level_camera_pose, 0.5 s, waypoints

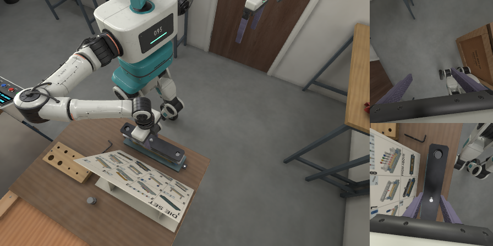R -122 770 326, 0 100 -1, 46 1 89, 54. L 314 565 805, 0 100 0, -64 0 -76, 128. Base. Camera 910, 3 88 48, 100 -4 0
R470693332500600499546501589054 L579641451500600500436500424128 B500500500

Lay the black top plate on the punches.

R469694332501600499546500589044
